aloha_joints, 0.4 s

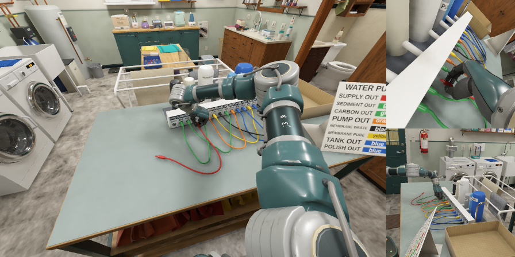R joints 108 53 -126 89 -105 92 -41, 548 -394 900, 6 3 -100, -22 -98 -4, 8, tips 16 36 123, 24 60 125, 7 59 124, -10 43 56, -22 41 51. Torso joints 654. Base. Head -36 43. Camera 121 -53 1380, 59 -43 -68, -59 -81 0
[1.885, 0.920, -2.199, 1.552, -1.829, 1.613, -0.721, 0.09, 0.016, 0.036, 0.123, 0.024, 0.060, 0.125, 0.007, 0.059, 0.124, -0.010, 0.043, 0.056, -0.022, 0.041, 0.051, 0.654, 0.000, 0.000, 0.000, -0.627, 0.749]

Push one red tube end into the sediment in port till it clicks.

[1.875, 0.908, -2.196, 1.523, -1.830, 1.601, -0.734, 0.00, 0.017, 0.052, 0.117, 0.022, 0.052, 0.123, 0.006, 0.050, 0.120, -0.010, 0.043, 0.055, -0.021, 0.041, 0.051, 0.654, 0.000, 0.000, 0.000, -0.626, 0.749]
